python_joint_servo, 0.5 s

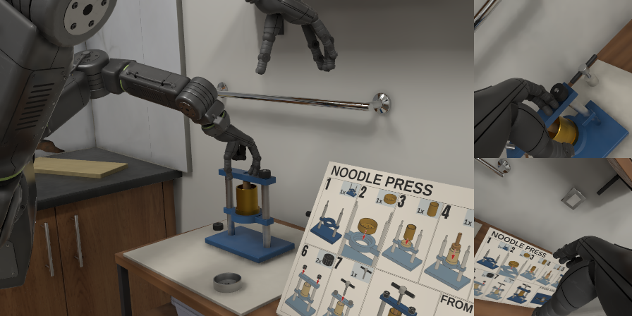R joints 157 29 -129 86 119 -71 42, 522 -157 461, 0 0 -100, 100 0 0, 81, tips 13 -10 103, 18 89 104, 3 90 105, -11 90 102, -24 88 86. L joints 125 48 -123 109 72 -68 80, 557 228 206, 0 0 -100, -96 -28 0, 48, tips 12 -8 104, 20 -70 105, 6 -67 105, -8 -34 55, -18 -33 50. Torso joints 638. Base. Camera 191 -936 515, 29 93 -22, 95 -30 -4
right.servo_j([2.744, 0.511, -2.256, 1.497, 2.082, -1.242, 0.739])
right.gripper.move(0.081)
right.move_thumb(0.013, -0.010, 0.103)
right.move_index(0.018, 0.089, 0.104)
right.move_middle(0.003, 0.090, 0.105)
right.move_ring(-0.011, 0.090, 0.102)
right.move_little(-0.024, 0.088, 0.086)
left.servo_j([2.185, 0.838, -2.145, 1.908, 1.265, -1.185, 1.405])
left.gripper.move(0.048)
left.move_thumb(0.012, -0.008, 0.104)
left.move_index(0.020, -0.070, 0.105)
left.move_middle(0.006, -0.067, 0.105)
left.move_ring(-0.008, -0.034, 0.055)
left.move_little(-0.018, -0.033, 0.050)
torso.move(0.638)
base.move(0.000, 0.000, 0.000)

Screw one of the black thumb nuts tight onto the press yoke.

right.servo_j([2.744, 0.514, -2.257, 1.498, 2.082, -1.242, 0.738])
left.servo_j([2.116, 0.693, -2.117, 1.707, 1.297, -1.222, 1.466])
left.gripper.move(0.050)
left.move_index(0.020, -0.071, 0.105)
left.move_middle(0.005, -0.070, 0.106)
left.move_little(-0.017, -0.033, 0.049)
